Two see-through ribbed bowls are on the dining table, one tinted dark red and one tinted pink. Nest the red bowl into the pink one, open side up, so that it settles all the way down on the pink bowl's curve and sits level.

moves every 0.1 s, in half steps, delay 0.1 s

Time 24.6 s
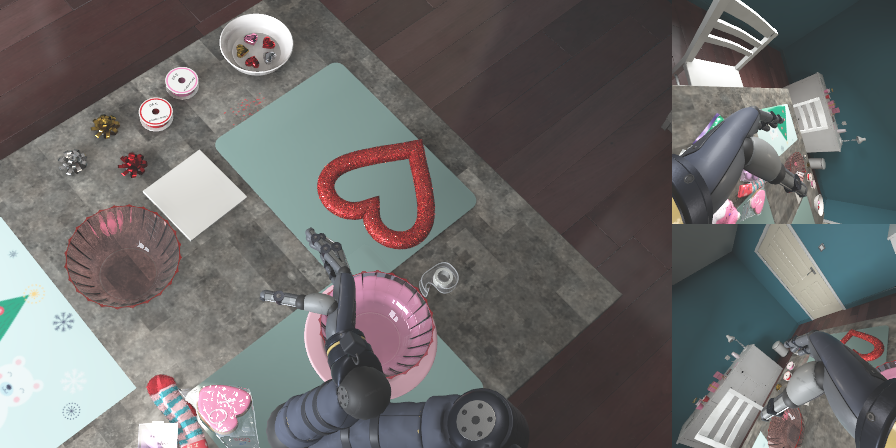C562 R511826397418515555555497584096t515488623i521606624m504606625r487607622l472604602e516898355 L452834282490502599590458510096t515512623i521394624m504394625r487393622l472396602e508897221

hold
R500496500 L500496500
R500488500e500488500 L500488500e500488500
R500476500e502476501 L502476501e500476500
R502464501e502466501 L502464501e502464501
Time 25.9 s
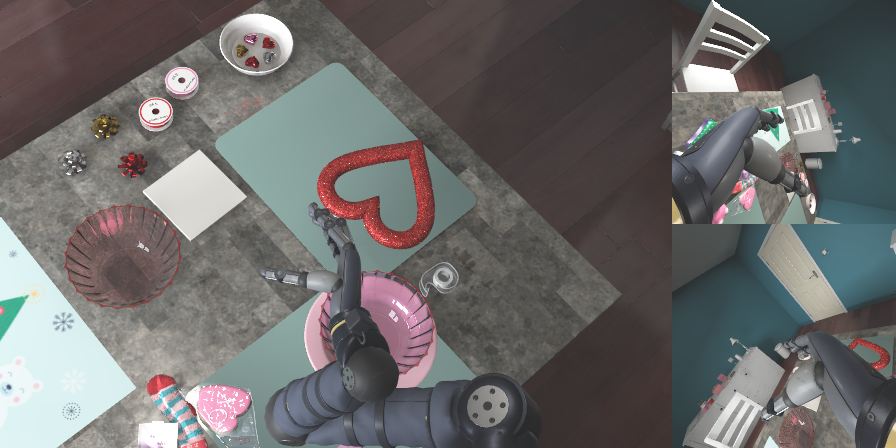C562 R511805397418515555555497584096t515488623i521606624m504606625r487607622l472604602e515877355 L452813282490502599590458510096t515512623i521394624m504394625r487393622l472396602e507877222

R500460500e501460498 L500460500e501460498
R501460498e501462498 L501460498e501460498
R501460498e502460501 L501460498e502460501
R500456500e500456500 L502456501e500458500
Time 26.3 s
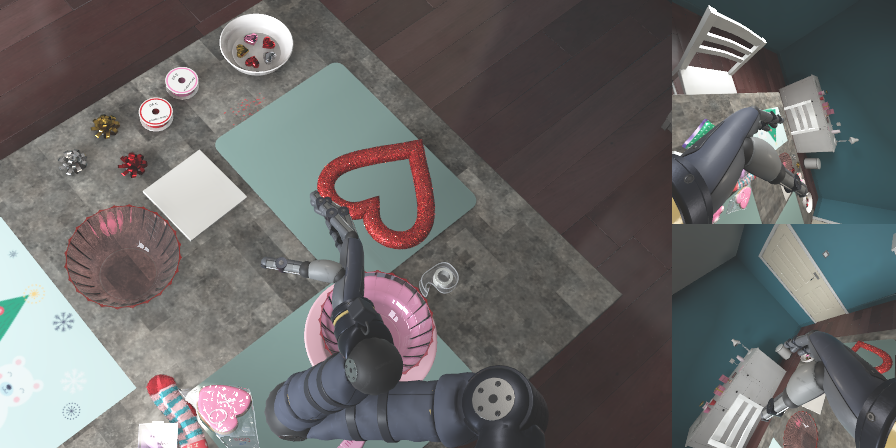C562 R511796397418515555555497583096t515488623i521606624m504606625r487607622l472604602e515869355 L452804282490502599590458510096t515512623i521394624m504394625r487393622l472396602e508868222

R500456500e500458500 L501458503e500458500
R500456500e500456500 L500456500e500458500
R500458500e502458501 L500458500e500458500
R500460500e502462501 L500460500e502460501
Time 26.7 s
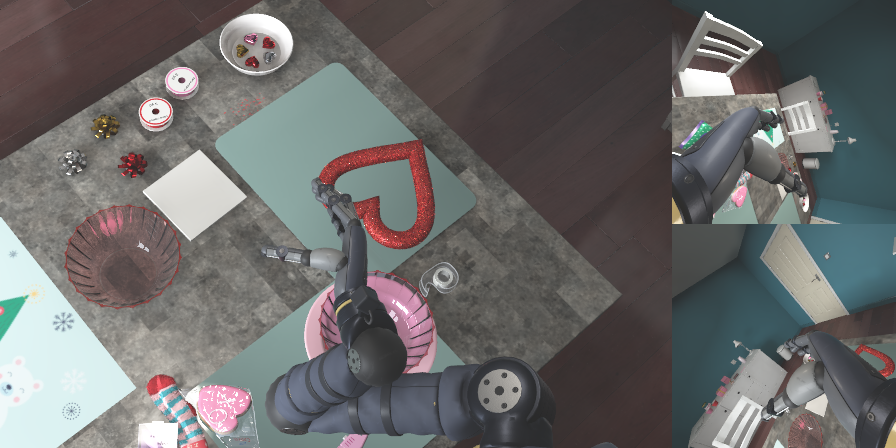C562 R511787397418515555555497584096t515488623i521606624m504606625r487607622l472604602e515859355 L452795282490502599590458510096t515512623i521394624m504394625r487393622l472396602e508859222

R502468501e506470501 L500468500e504466500
R502480501e507482499 L500478500e505478498
R500492500e504492500
hold
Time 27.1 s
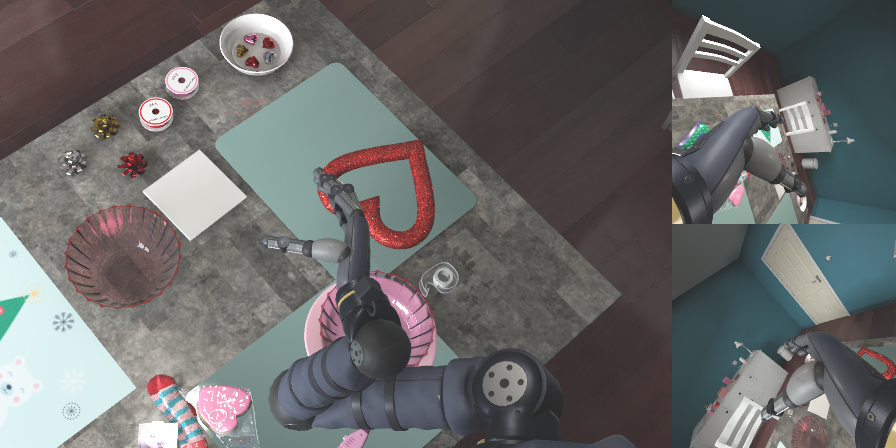C562 R511781398418515555555497584096t515488623i521606624m504606625r487607622l472604602e516853355 L452789282490502599590458510096t515512623i521394624m504394625r487393622l472396602e508852222

L500500500
hold
hold
R502498501
Rr500499500
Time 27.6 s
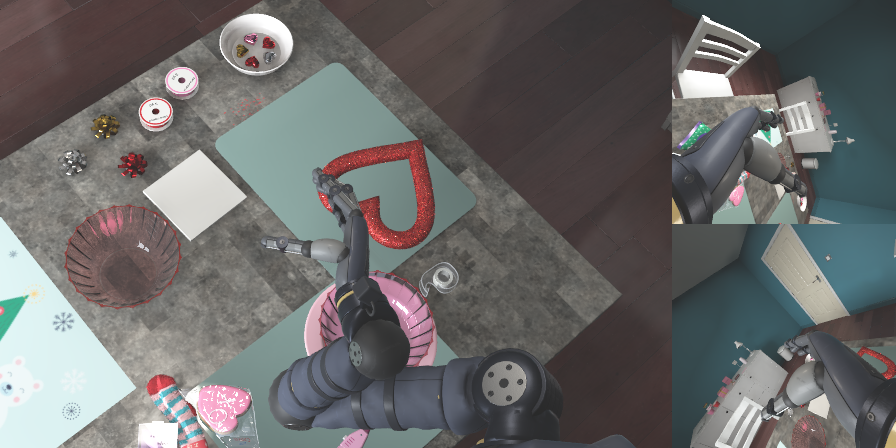C562 R511781397418515555555497584096t515488623i521606624m504606625r487607622l472604602e516853355 L452789282490502599590458510096t515512623i521394624m504394625r487393622l472396602e508852221

Ri501500500m501500500r500480501l501492504
Ri502500500m502500500r501448487l503463506
Rr502437457l507439486
Ri502500500r502457447l506446460
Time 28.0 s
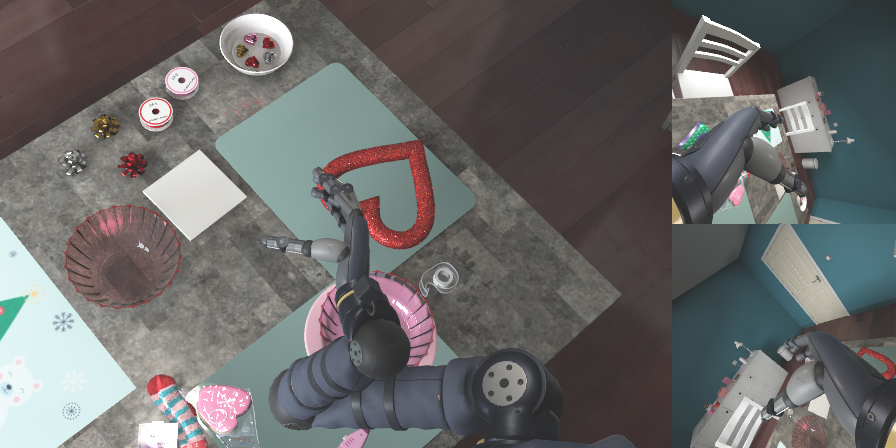C562 R511781398418515555555497584096t515488623i522605624m505606625r488583622l473592608e516853355 L452789282490502599590458510096t515512623i521394624m504394625r487393622l472396602e508852221

Rr502485460l505473455
Rr501499486l501496473
Rr500500498l500500491
R498502499t500504501i500493501m500496500r500500497l500500495
